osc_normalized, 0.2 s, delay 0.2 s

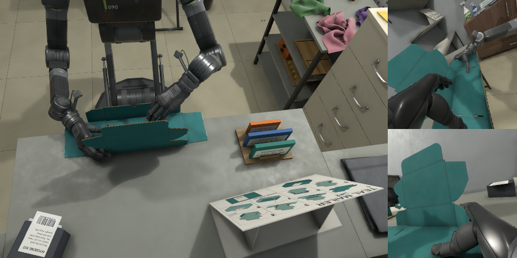R 539 -100 818, 27 83 -49, 92 -8 37, 87, tips 34 -2 124, 19 101 124, 4 97 125, -12 93 122, -28 98 106. L 479 100 909, 4 -17 -98, -44 88 -17, 96, tips 15 9 124, 21 -103 125, 4 -102 125, -13 -103 122, -28 -100 105. Base. Camera 1074 31 1800, -49 16 -86, 16 98 9

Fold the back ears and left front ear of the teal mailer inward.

[0.000, -0.001, 0.002, 0.000, -0.008, 0.002, -0.98, 0.000, 0.000, 0.000, 0.000, 0.000, 0.000, 0.000, 0.000, 0.000, 0.000, 0.000, 0.000, 0.000, 0.000, 0.000, -0.012, 0.059, 0.009, -0.078, 0.049, 0.205, -1.00, 0.000, 0.000, 0.000, 0.000, 0.000, 0.000, 0.000, 0.000, 0.000, 0.000, 0.000, 0.000, 0.000, 0.000, 0.000, 0.000, 0.000, 0.000]
